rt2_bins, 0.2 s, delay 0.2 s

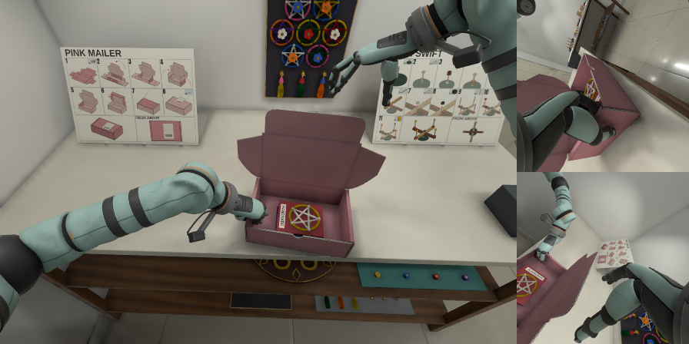R 597 -188 1092, 13 3 -99, 35 93 8, 81, tips 13 -11 103, 17 85 105, 3 90 105. L 502 16 822, 34 0 -94, 0 100 0, 4, tips 14 -29 104, 21 -44 105, 5 -47 105. Base. Head 0 35. Camera 179 -1 1317, 70 0 -72, 0 -100 0

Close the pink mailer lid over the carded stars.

0 128 128 128 128 128 128 0 128 128 128 128 128 128 128 128 128 129 128 128 128 128 149 255 128 128 127 128 128 128 128 128 128 128 128 128 128 128
